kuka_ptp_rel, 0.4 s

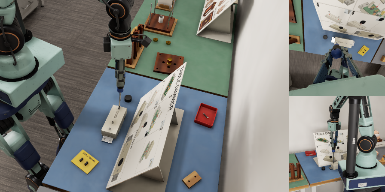R joints -55 9 -36 123 7 49 -23, 372 134 1072, 0 0 -100, 61 -80 0, 31. Torso joints 430. Base. Camera 710 -442 1750, -25 61 -76, 89 46 7

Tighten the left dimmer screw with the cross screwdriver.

PTP_REL {A1 6.96, A2 -0.36, A3 7.54, A4 -0.34, A5 -1.35, A6 0.24, A7 -46.39}
GRIP(0.0)
